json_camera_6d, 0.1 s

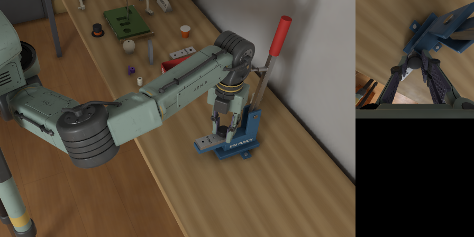R 115 28 1164, -2 70 71, 90 32 -30, 28. Base. Camera 927, 1 -70 -71
{"arm": {"position": [0.115, 0.028, 1.164], "rotation": [0.438, -0.636, 0.636, 0.899, 0.322, -0.298], "gripper": 0.028}, "base": [0.000, 0.000, 0.000]}

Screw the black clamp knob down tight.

{"arm": {"position": [0.116, 0.028, 1.164], "rotation": [0.409, -0.646, 0.645, 0.912, 0.302, -0.277], "gripper": 0.020}, "base": [0.000, 0.000, 0.000]}
